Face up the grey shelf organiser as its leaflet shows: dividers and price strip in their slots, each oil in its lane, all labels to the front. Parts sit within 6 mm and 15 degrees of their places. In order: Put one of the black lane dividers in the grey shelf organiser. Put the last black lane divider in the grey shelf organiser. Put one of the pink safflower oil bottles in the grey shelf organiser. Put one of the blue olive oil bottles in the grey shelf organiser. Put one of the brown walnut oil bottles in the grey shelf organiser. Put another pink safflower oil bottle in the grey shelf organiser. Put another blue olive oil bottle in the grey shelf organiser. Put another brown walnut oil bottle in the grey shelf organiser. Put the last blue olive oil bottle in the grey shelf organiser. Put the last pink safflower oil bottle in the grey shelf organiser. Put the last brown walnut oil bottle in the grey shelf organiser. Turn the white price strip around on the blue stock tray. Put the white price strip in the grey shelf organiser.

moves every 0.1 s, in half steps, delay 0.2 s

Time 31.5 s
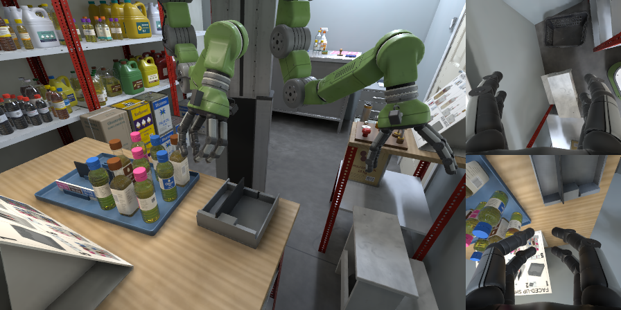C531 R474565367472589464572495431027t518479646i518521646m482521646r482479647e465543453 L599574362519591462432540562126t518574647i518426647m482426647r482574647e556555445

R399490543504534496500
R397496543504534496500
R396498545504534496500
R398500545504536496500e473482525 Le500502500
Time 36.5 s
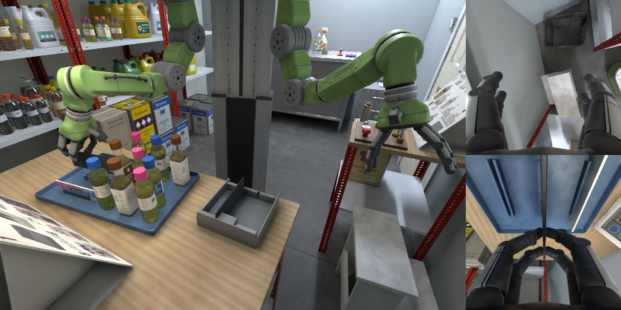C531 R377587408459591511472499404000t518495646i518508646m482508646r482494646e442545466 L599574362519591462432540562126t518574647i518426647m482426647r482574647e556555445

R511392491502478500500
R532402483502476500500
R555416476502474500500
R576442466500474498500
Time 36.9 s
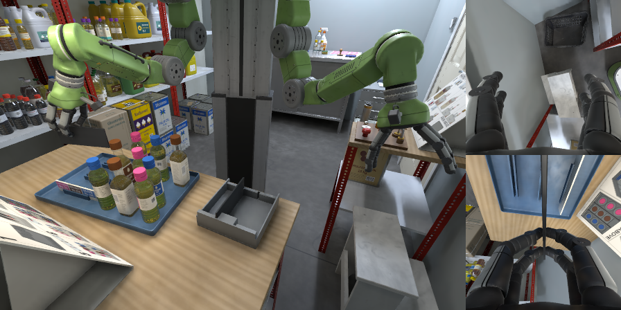C531 R380565405457590504488499401000t518495646i518508646m482508646r482494646e441539464 L599574362519591462432540562126t518574647i518426647m482426647r482574647e556555445

R591464462500472498500
R599484461502470500500
R601496459502470500500
R601500459500470498500
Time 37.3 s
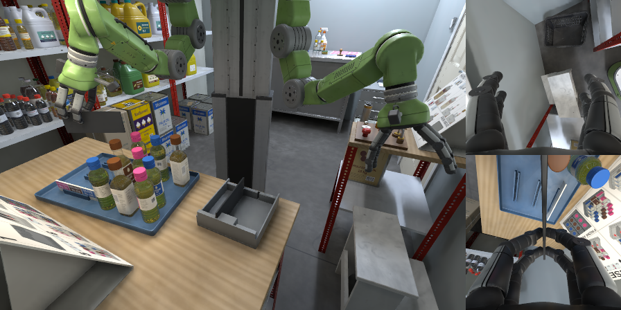C531 R398556397457590496508500400000t518495646i518508646m482508646r482494646e446535465 L599574362519591462432540562126t518574647i518426647m482426647r482574647e556555445

R601502459500470498500e521502496
R601502459500470498500e519504492
R601504459500468498500e519504488
R601508459500468498500e520504486 Le498494500
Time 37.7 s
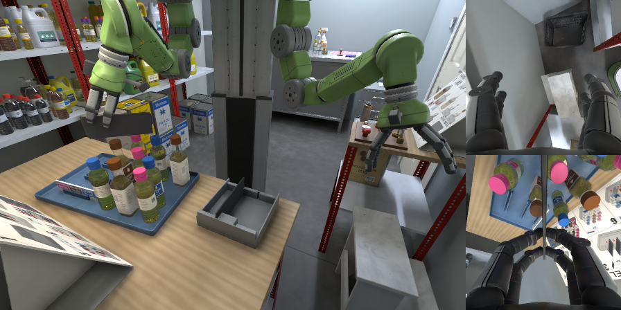C531 R419556388459590488529500404000t518495646i518508646m482508646r482494646e450535464 L599574362519591462432540562126t518574647i518426647m482426647r482574647e557556445

R601512461500468498500e520506484
R599514461498470498500
R599518463498470498500
R599522463500470498500
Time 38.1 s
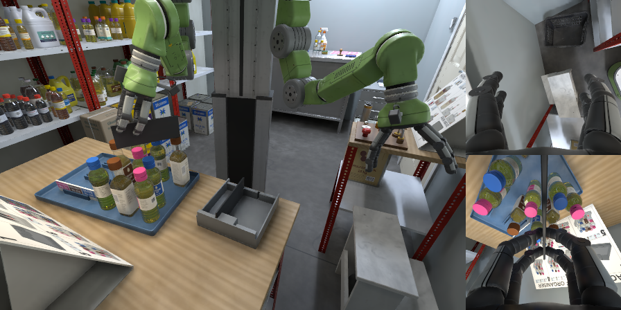C531 R440558379462590479550500413000t518495646i518508646m482508646r482494646e455536461 L599574362519591462432540562126t518574647i518426647m482426647r482574647e556556445

R599524465500470498500
R599528465500470498500
R596530466500472498500
R596532466498474498500
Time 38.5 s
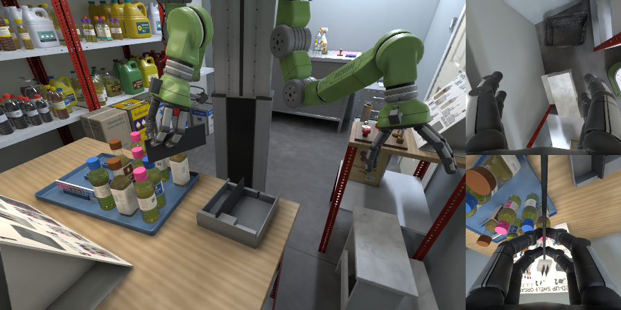C531 R461564371468590472567501426000t518495646i518508646m482508646r482494646e460537456 L599574362519591462432540562126t518574647i518426647m482426647r482574647e556556445

R596534466498474498500
R594538468498474498500
R592540468498476498500
R590546470498478500500
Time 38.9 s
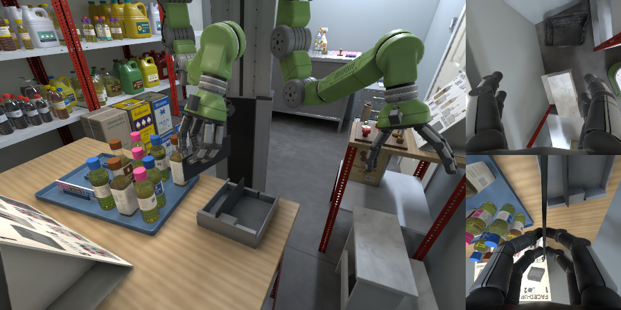C531 R482571363474591467579501439000t518495646i518508646m482508646r482494646e467537451 L599574362519591462432540562126t518574647i518426647m482426647r482574647e556556445

R586552471498480500500
R571558478498484498500
R554558484498488498500
R531548491498492498500
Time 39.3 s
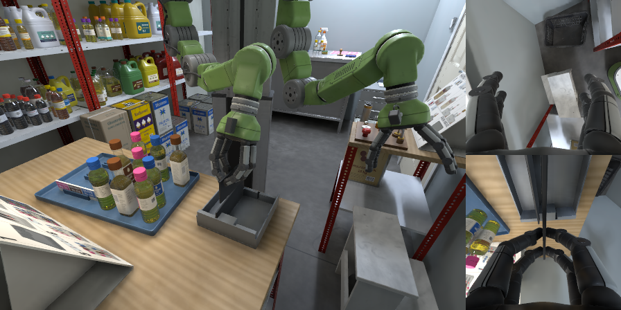C531 R500582357478590463587501450000t518495646i518508646m482508646r482494646e474537445 L599574362519591462432540562126t518574647i518426647m482426647r482574647e556556445

R512536497
R502520502
R498506502500498498500
hold
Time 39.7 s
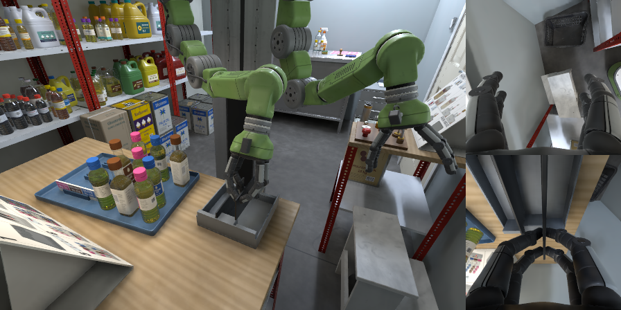C531 R504590355480590462588500453000t518495646i518508646m482508646r482494646e476538444 L599574362519591462432540562126t518574647i518426647m482426647r482574647e556556445

Ri500470482m500466478
hold
R498502504
R496508504500498500500
R496510504
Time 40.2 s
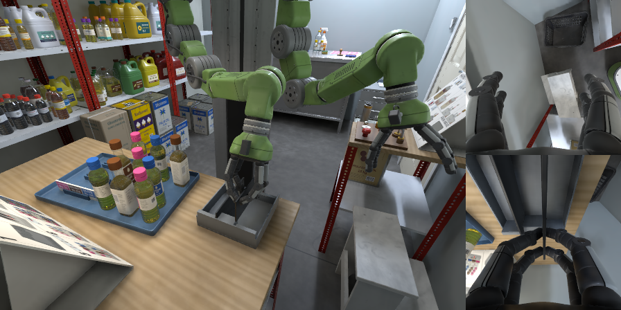C531 R504590355480591462589500454000t518495646i518508646m482508646r482494646e476538444 L599574362519591462432540562126t518574647i518426647m482426647r482574647e556556445

R496510502
R496510502
R498510502
R498510500
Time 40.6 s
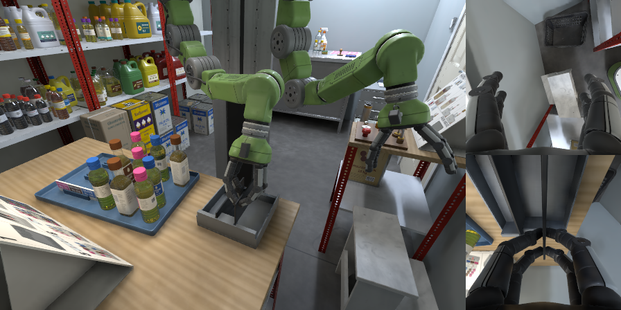C531 R504593355481591462589500455000t518495646i518508646m482508646r482494646e475539445 L599574362519591462432540562126t518574647i518426647m482426647r482574647e556556445

R498510500
R496510500
R496508500
R498508500
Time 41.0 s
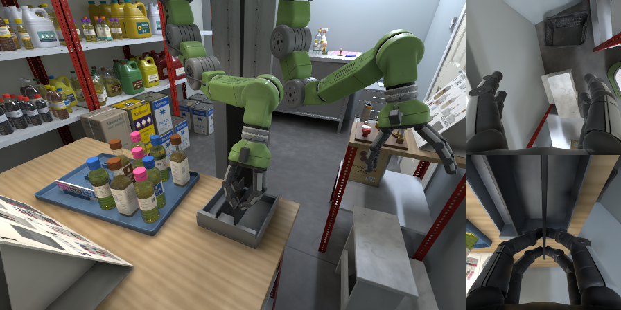C531 R503595355481591463589500455000t518495646i518508646m482508646r482494646e475539444 L599574362519591462432540562126t518574647i518426647m482426647r482574647e556556445

R498508502
R498510502
R498510502
R498510502
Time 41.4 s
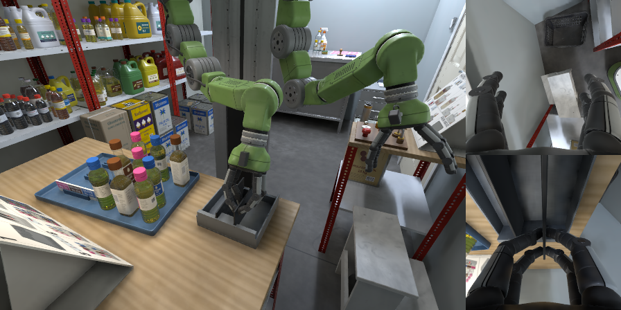C531 R503597354481591462589500455000t518495646i518508646m482508646r482494646e475539444 L599574362519591462432540562126t518574647i518426647m482426647r482574647e556556445

R498510502
R498510502
R500510502
R500512502
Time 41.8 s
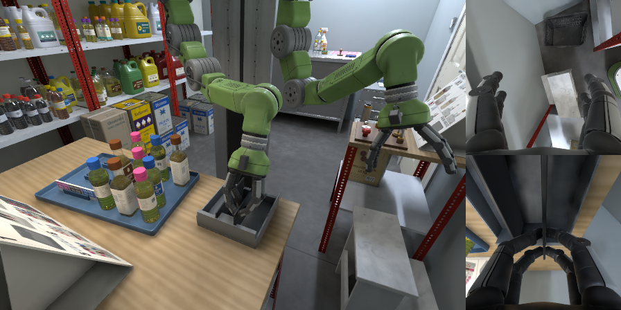C531 R503600354481591463589500455000t519495646i518508646m482508646r482494646e475540444 L599574362519591462432540562126t518574647i518426647m482426647r482574647e556556445

R498512504
R498510504
R500506502
R500502502
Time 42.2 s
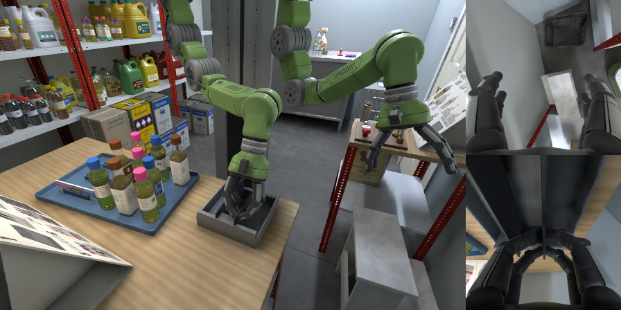C531 R503602354481591463589500455000t519495646i518508646m482508646r482494646e475540444 L599574362519591462432540562126t518574647i518426647m482426647r482574647e556556445

hold
hold
Rt500511495i500484493m500481491r500517492
Rt499500500i500499500m500499500r500501500
Rt500499500i500501500m500501500r500499500
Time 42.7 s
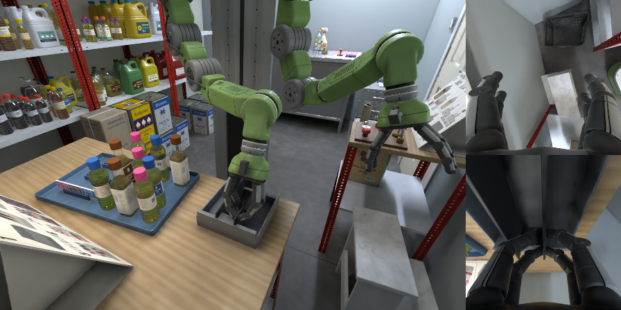C531 R503603354481591462589500455000t519495646i518508646m482508646r482494646e476540444 L599574362519591462432540562126t518574647i518426647m482426647r482574647e556556445

Rt500499500i500501500m500501500r500498500
Rt500499499i500501499m500501499r500498500
Rt500498499i500502499m500502499r500497500
R498500504t500493500i500507500m500506499r500491500
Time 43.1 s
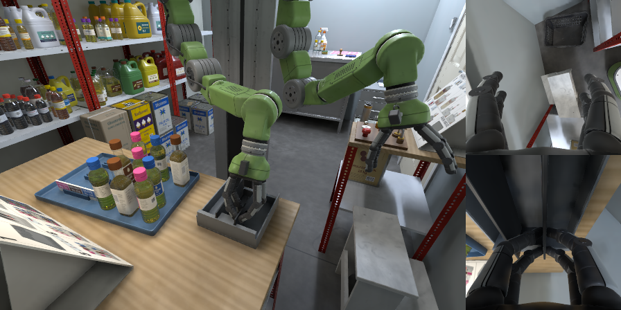C531 R503603354481591462589500455003t518492646i518511646m482511647r482493646e476540444 L599574362519591462432540562126t518574647i518426647m482426647r482574647e556556445

R498500504t500493501r500489501
Ri500504501m500503500r500489501
Ri500500501r500491501
Rr500493501
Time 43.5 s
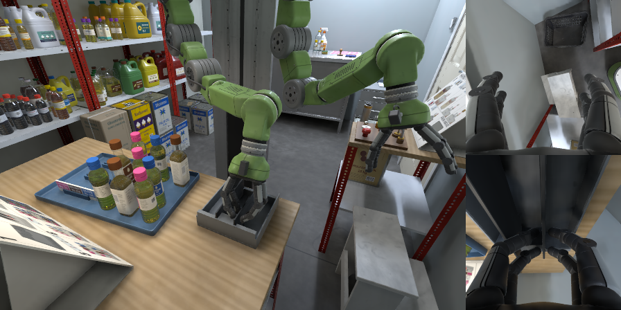C531 R503603354481591462589500455015t518485646i518517646m482516646r482485646e476540444 L599574362519591462432540562126t518574647i518426647m482426647r482574647e556556445

Rt500498500i500501500m500502500r500493501
R498488502t500492500i500507500m500507500r500488501
R498472502t500487500i500512500m500513501r500482501
R494446501500492500500t500484500i500516500m500517500r500483500
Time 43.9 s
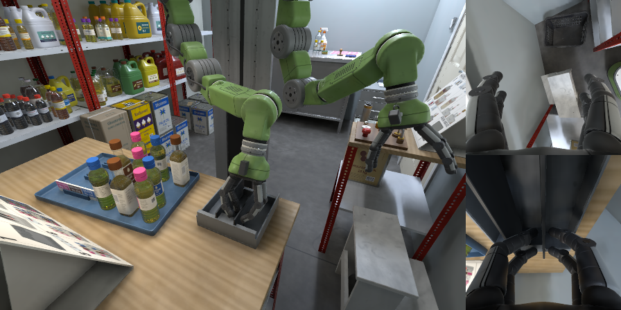C531 R503602354481591463589501455020t518482647i518518647m482518646r482478646e476540444 L599574362519591462432540562126t518574647i518426647m482426647r482574647e556556445

R487426505504480500500t500488500i500513500r500492500e490496503
R481418504508470501500t500493500m500508500r500498500e484494502
R475422503508466501500r500501500e482494498
R469430505508464501500r500501500
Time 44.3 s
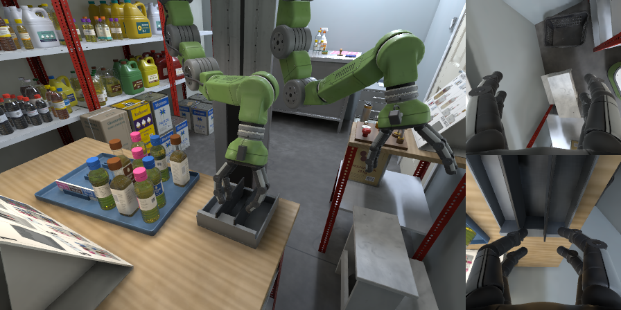C531 R501589355485592462594501466051t518466647i518533647m482533646r482464647e473539446 L599574362519591462432540562126t518574647i518426647m482426647r482574647e556556445

R463440506508462499500r500501500
R457448505508460499500
R453456507508462501500
R449464506506462501500
